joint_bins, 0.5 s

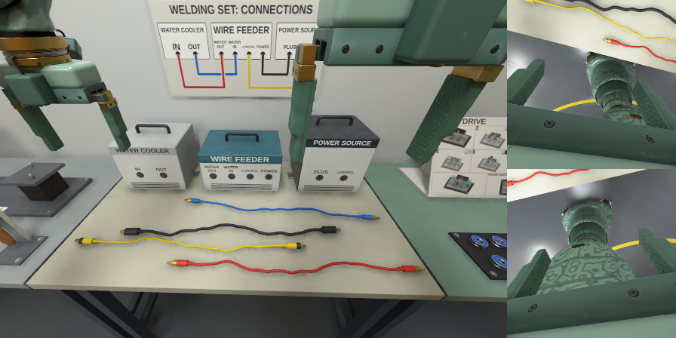R joints 139 30 -80 106 -97 135 -145, 332 -102 433, 0 0 -100, 0 -100 0, 110. L joints 143 49 -111 95 164 -127 88, 466 286 367, 0 0 -100, 0 -100 0, 110. Torso joints 295. Base. Camera 170 0 526, 81 0 -59, 0 -100 0

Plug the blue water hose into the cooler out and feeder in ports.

128 128 128 129 128 128 129 255 129 128 128 129 128 128 128 255 128 167 132 140
